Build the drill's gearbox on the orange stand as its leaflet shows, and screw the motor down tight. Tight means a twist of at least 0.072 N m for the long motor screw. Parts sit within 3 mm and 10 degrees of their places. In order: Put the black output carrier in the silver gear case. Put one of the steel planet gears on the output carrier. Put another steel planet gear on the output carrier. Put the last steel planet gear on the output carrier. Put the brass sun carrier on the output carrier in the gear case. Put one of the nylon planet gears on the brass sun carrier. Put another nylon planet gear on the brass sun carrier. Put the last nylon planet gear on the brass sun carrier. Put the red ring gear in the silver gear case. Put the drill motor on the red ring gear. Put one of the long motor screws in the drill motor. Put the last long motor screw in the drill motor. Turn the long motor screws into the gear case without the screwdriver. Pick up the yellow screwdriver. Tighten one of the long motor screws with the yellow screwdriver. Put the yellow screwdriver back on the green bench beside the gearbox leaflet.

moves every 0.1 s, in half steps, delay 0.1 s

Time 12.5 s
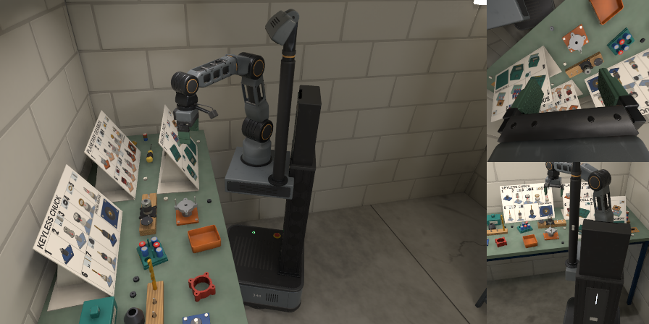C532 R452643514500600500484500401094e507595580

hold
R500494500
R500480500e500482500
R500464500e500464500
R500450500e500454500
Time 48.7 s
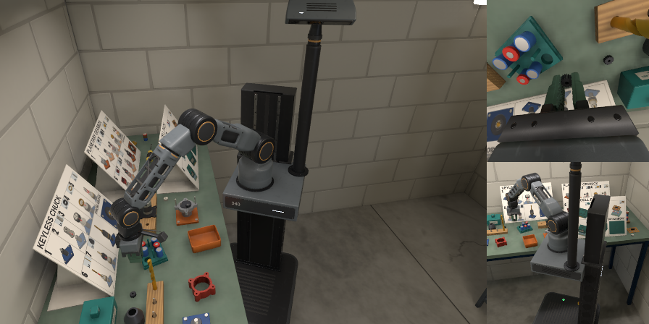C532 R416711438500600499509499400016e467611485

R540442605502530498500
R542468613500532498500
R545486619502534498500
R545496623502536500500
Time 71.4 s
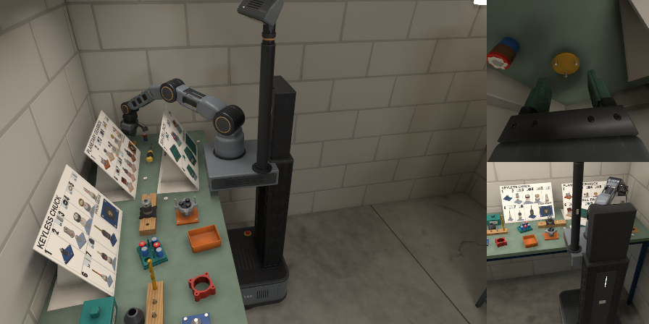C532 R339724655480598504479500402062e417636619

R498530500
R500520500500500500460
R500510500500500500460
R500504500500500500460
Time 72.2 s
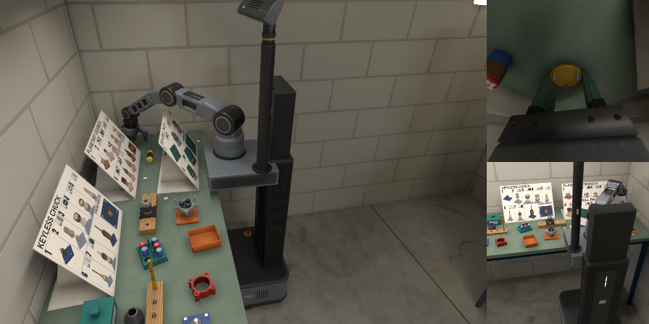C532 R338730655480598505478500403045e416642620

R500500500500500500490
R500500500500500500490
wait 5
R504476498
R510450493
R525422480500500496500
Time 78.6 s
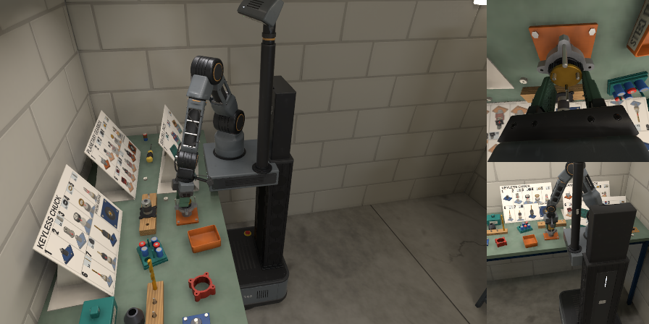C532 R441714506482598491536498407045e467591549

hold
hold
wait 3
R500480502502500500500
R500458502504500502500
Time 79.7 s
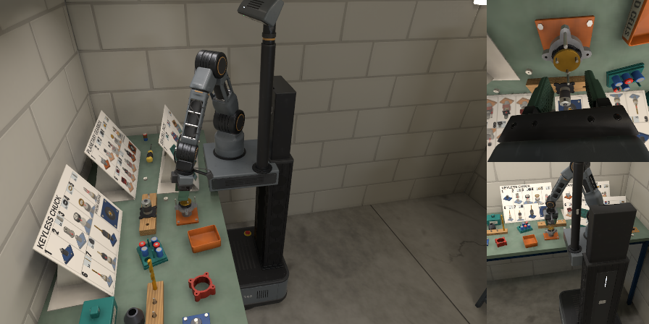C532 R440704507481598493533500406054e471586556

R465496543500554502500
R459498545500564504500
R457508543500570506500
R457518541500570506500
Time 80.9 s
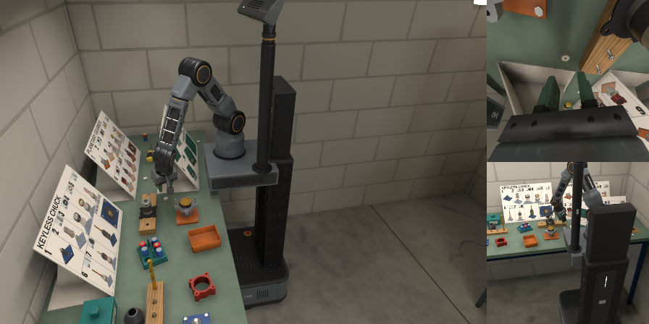C532 R416715531484594529413500451032e452596549

R495530520511524507500
R501522514508516505500
R500512506
R500504502
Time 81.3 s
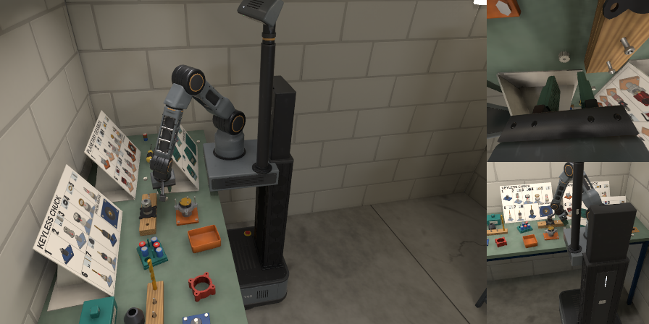C532 R415721535486591538406500466032e449600546

hold
hold
hold
R502518502
R502536502
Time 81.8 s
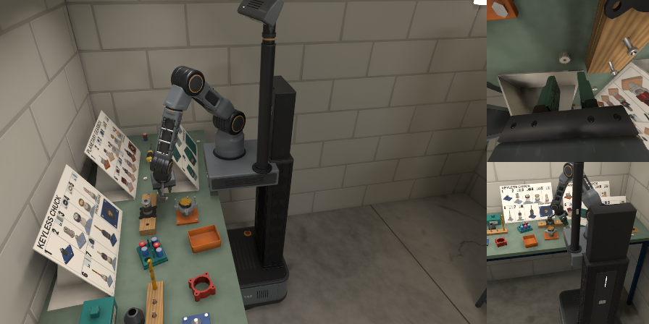C532 R415721535486591538406500466032e448601545

R502544500502500498500
R500538500
R500528502500500500500
R500520500498500502468
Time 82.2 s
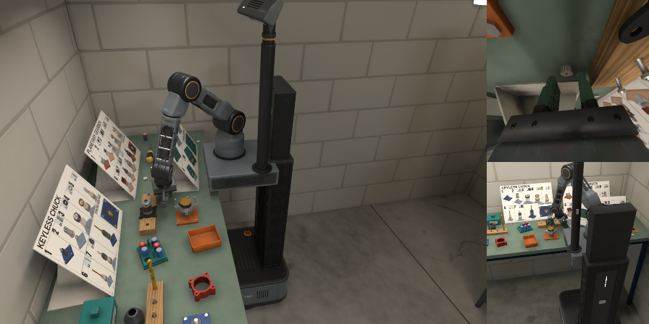C532 R416729535487591539406501466032e445606542

hold
R500502500500500500500
hold
hold
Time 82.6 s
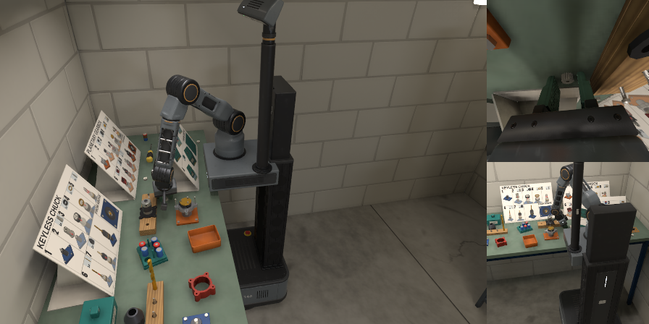C532 R416731535486591538406500466032e444607541

hold
hold
hold
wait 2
R500478498500498500500
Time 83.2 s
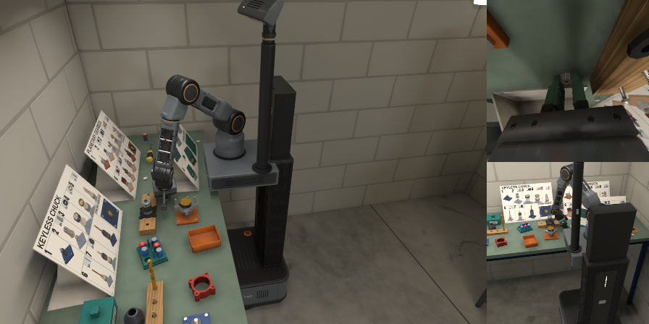C532 R416731535486591538406500466016e444607541

R502452494500496498500
R509420479496486498500
R516404465496472498500
R531406452496454498500
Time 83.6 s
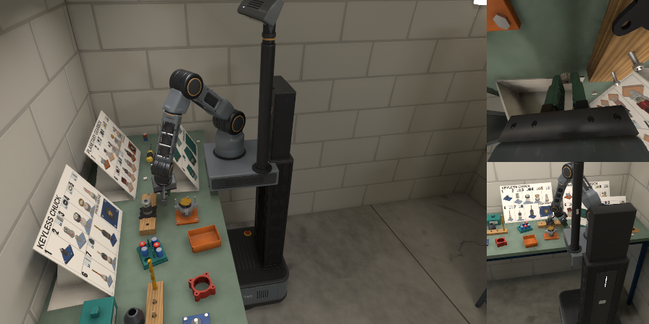C532 R416722533485592537407500462016e449601545

R542420449498442498500
R550442448500432498500
R553464452502428500500
R551480454502428502500
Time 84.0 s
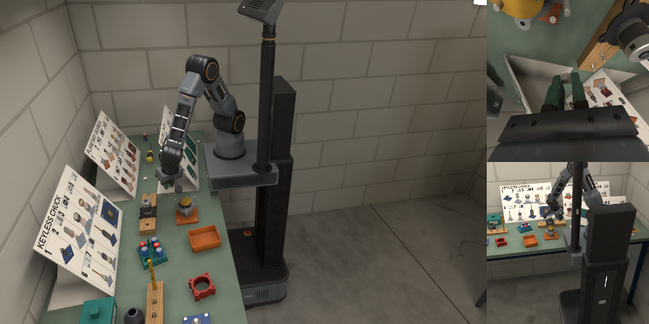C532 R426704522472593525434500425016e466589553

R549486454502428502500
R549490454500428500500
R547492455500430500500
R543494455500436502500
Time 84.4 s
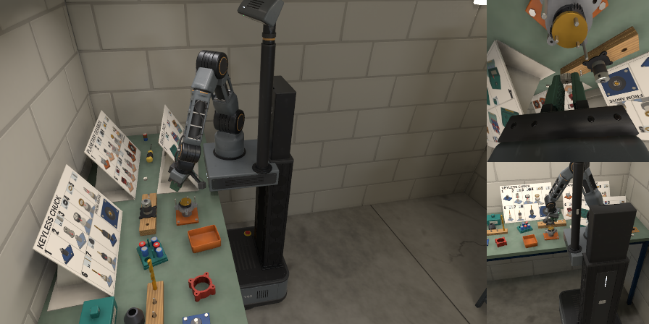C532 R436702512462592508480500402016e474586555

R537498459500446502500
R530506468500458500500
R522516476500470500500
R513524487498484500500
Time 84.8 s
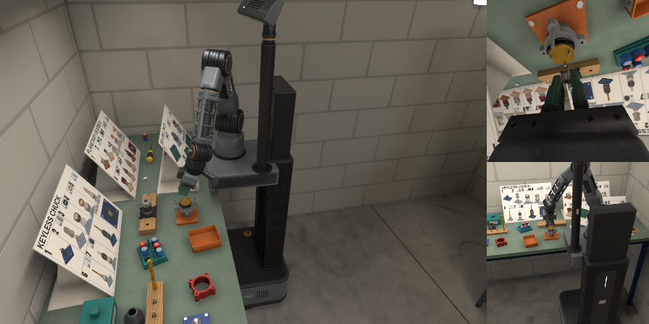C532 R443702504460592494517501401016e476586554

R506524496498494500500
R502514500
hold
R500500500
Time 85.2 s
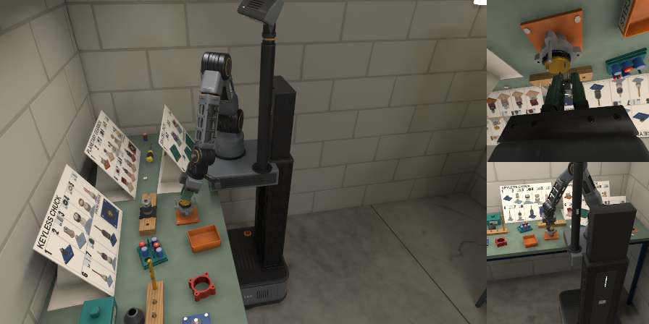C532 R445706503460591491521500402016e476588551

hold
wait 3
R500504500
R500508500
R498512500
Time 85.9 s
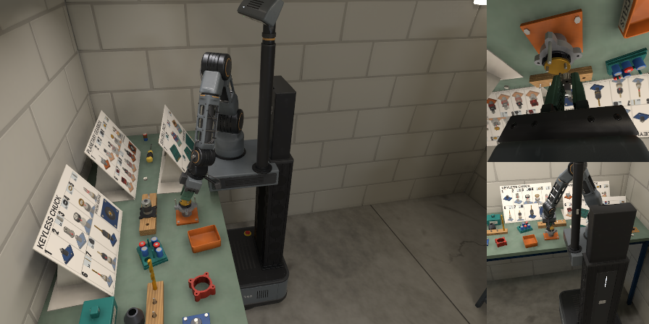C532 R445706503461591491521500402016e476588551

R498512500
R500512502
R500510500
R500510500
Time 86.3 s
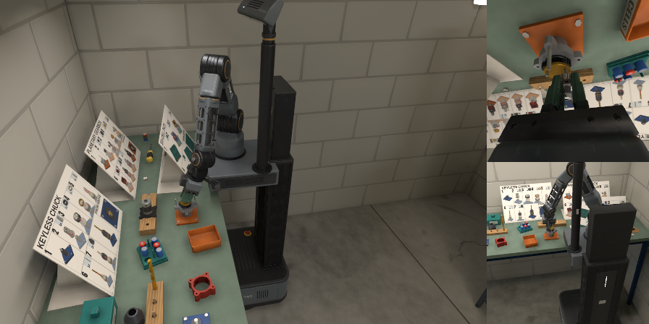C532 R445709503461591491521500402016e475589549

R500510500
R500512502
R500512500
hold
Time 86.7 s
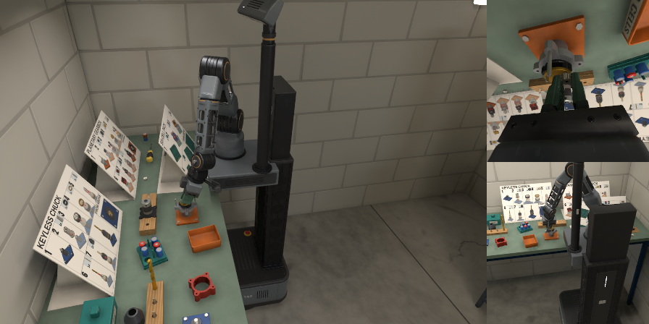C532 R445711504461591491521500402016e474590547

hold
hold
R500500502500500500515
R500500502500500500505
hold
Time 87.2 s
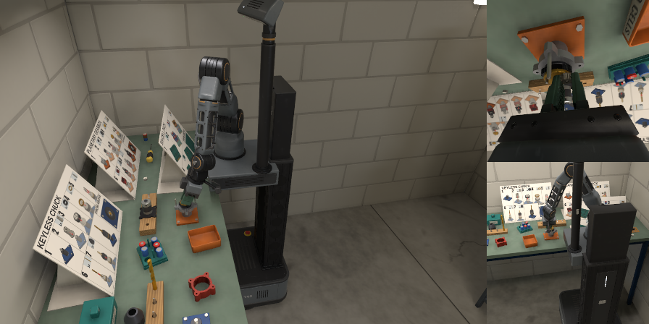C532 R445712504461592491521500402016e474590546

hold
hold
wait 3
R500478500
R498456500502498500511
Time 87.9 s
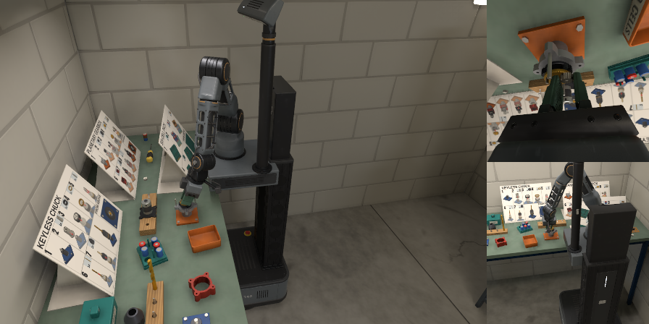C532 R445711504461592491521500402021e475590548

R482448505502492494500
R463458509503484488500
R447476512507476483500
R441490514509470481500
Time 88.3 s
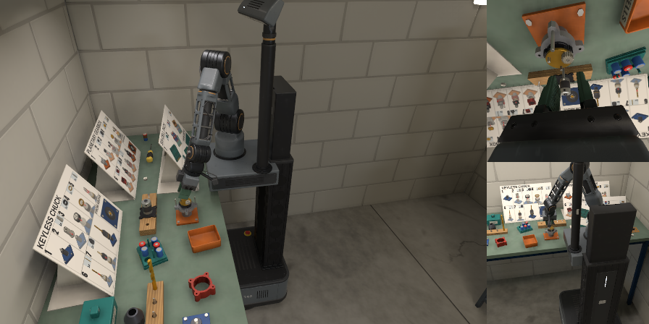C532 R441702504465593490527500404032e474586555

R435496515509466479500
R433496515509466479500
R429496517512464477500
R419496522516456475500
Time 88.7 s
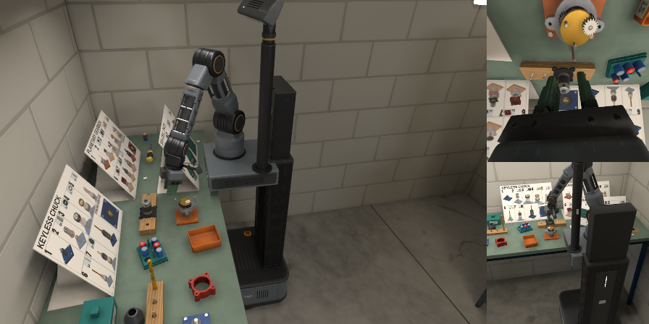C532 R426701508482598490550500413032e464587558

R406496527520450474500
R392496534524444476500
R383496541526438476500
R390500560523436482500
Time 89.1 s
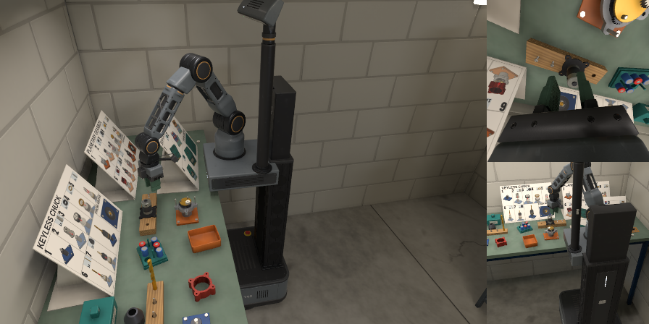C532 R408700513500600500574501432032e454592556

R408504581517436491500
R435514603506438500500
R458526617496444502500
R477540622490450505500
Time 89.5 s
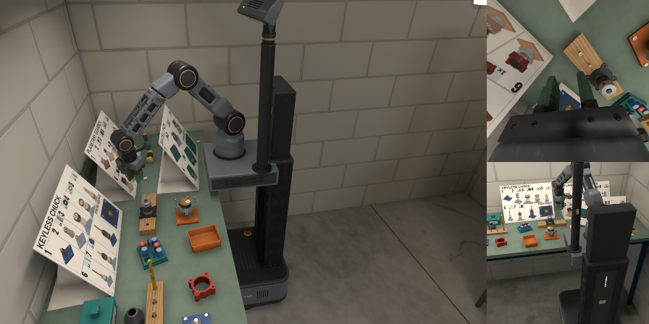C532 R388702531504599513597499476032e441597561

R487550619488456503500
R492558607488460503500
R493562599490464501500
R496556579492472501500
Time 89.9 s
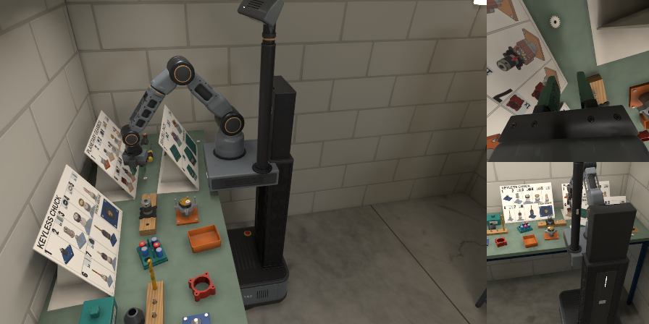C532 R385711552501600506600499503032e438597569

R496550562494478500500
R497536542496484500500
R498524528498490500500
R499512514
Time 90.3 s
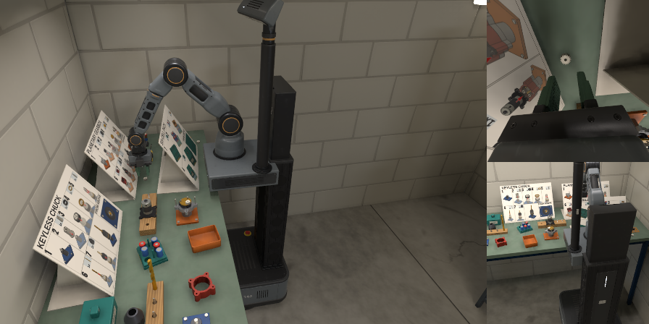C532 R384721566500600501598500520032e431601575

hold
hold
hold
R500518500
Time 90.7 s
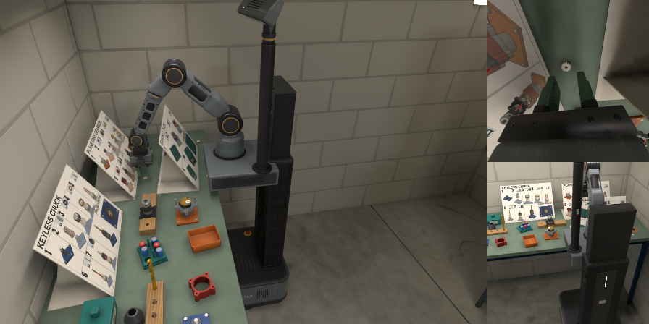C532 R384723568500600501598500521032e430602576

R498536502
R498544502
R498540502
R498530500
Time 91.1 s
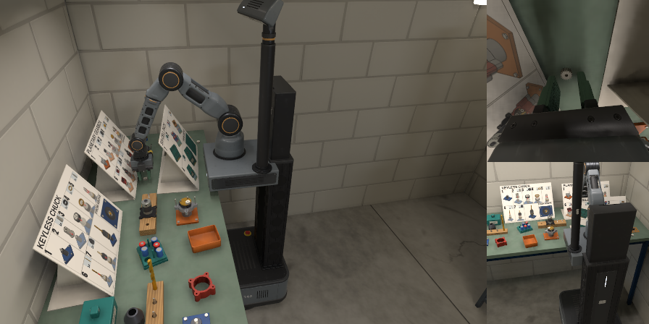C532 R384730568500600501598500521032e427606576

R500522500498500500468
R500510500
hold
hold
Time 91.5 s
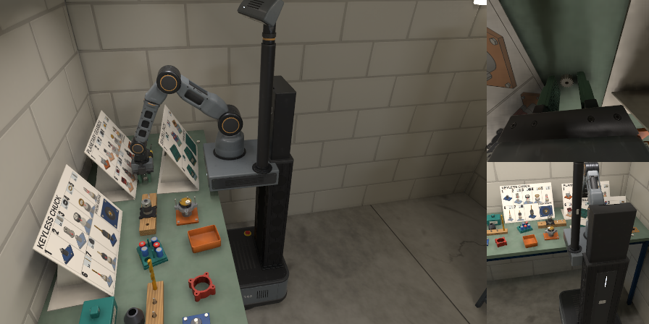C532 R383733568500600500598500521025e424609576

hold
hold
hold
hold
R502480496502502500500
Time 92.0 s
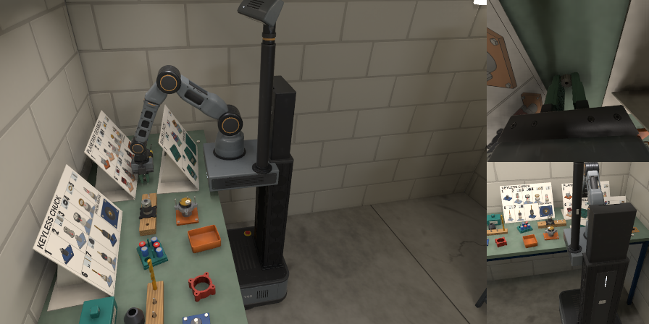C532 R383733568500600500598500521016e424609576

R501454490504506500500
R500424474506518502500
R499406458510530501500
R500402440518542501500
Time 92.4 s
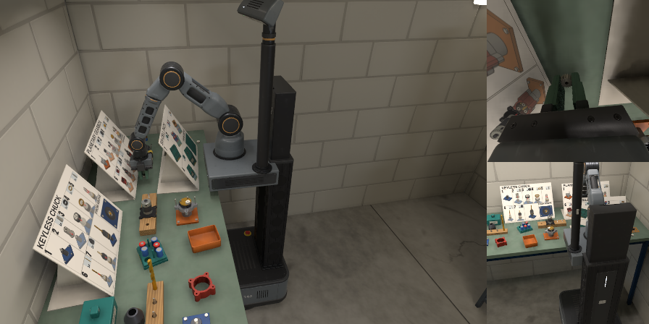C532 R383725566499600502599500516016e429603574

R501406426522554498500
R502426420526562496500
R506446419526566492500
R512468421523568490500
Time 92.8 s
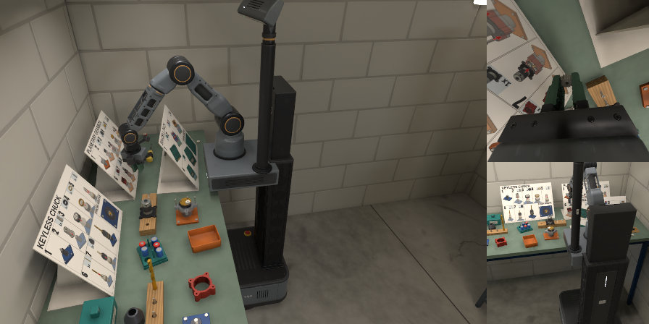C532 R384704549505598519597500474016e439598564

R521482424519568489500
R531490430513570489500
R541492435507572491500
R556494444502572498500
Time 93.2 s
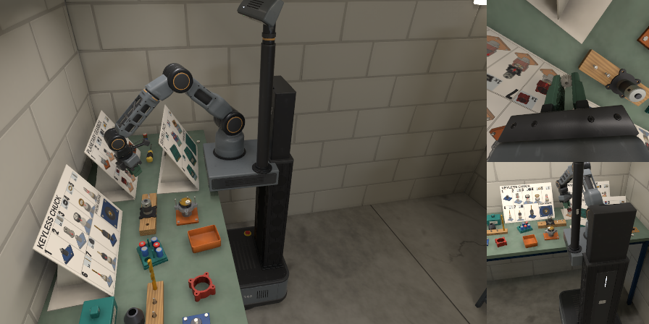C532 R388701536521595525577500436016e437602558

R569498451498572502500
R581500458495570508500
R591502461495570512500
R596504467495570518500
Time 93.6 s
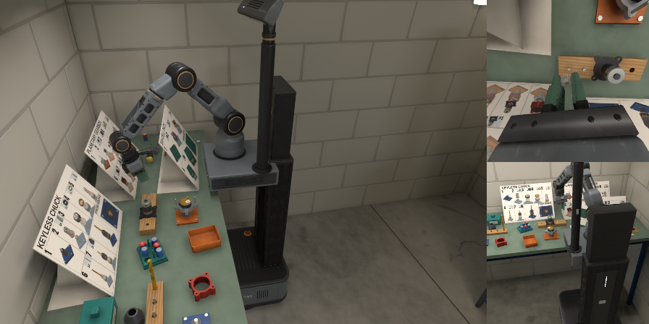C532 R402700525529595511535501406016e442599557

R598506469497570520500
R600508471500570522500
R598508473504568522500
R594506475505564520500
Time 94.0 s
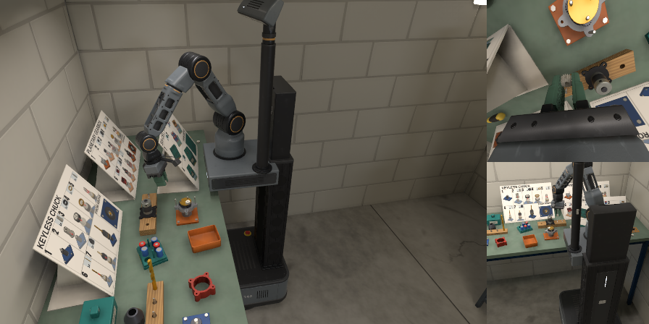C532 R422701518517599498485501401016e456590559

R587506478507558518500
R571514483507548514500
R553524488505536510500
R532528494502522506500
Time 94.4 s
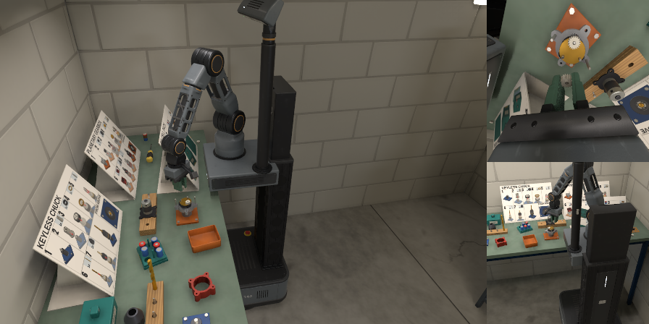C532 R441704514502600499444500417016e468586558

R512526497
R502516500
hold
hold
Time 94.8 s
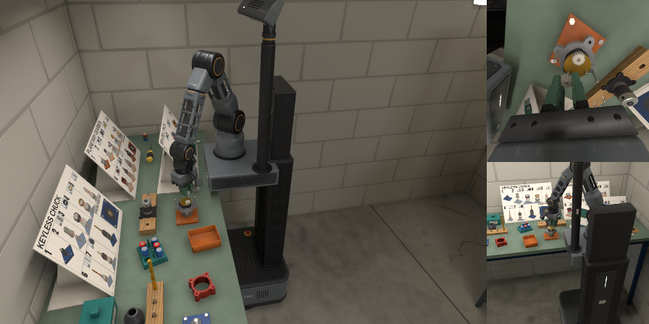C532 R444708513500600500439500421016e467588555

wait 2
R498502500
R498506500502500500500
R498508500
R498510500
